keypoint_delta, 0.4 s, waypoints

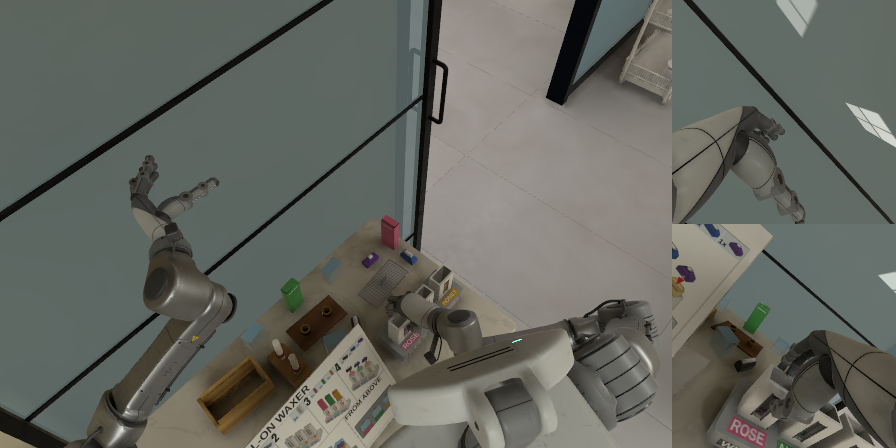R 65 1316 608, -19 96 22, -67 -29 68, 42, tips 14 22 134, 26 80 135, 7 80 136, -11 44 71. L -328 709 617, 34 8 94, 94 1 -34, 104, tips 9 10 133, 25 -112 135, 7 -113 135, -11 -113 131. Base. Camera 1438, -7 82 57, 100 8 0

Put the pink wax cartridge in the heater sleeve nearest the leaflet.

R497443522495499500518502507t500500500i500500500m500499500r500500500 L500500500
